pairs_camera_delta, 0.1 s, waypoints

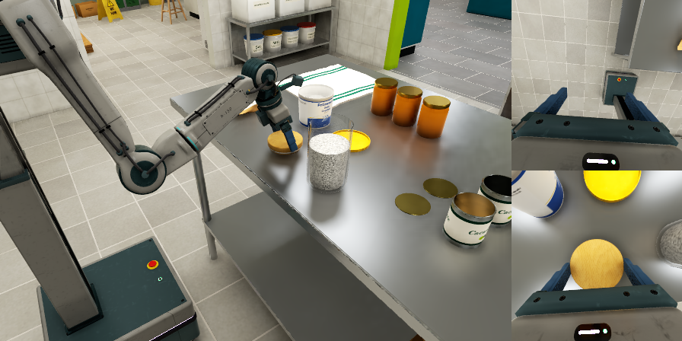R 81 -92 1013, 34 69 64, 38 52 -76, 97. L -446 -650 1302, 5 81 58, 54 47 -70, 110. Camera 1459, -5 -81 -58

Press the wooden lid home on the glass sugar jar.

R: position x=-2 y=-58 z=-41 rotation rx=+1.7 ry=+3.0 rz=-4.4 grip=-10 | L: position x=+0 y=+0 z=+0 rotation rx=+0.0 ry=+0.0 rz=+0.0
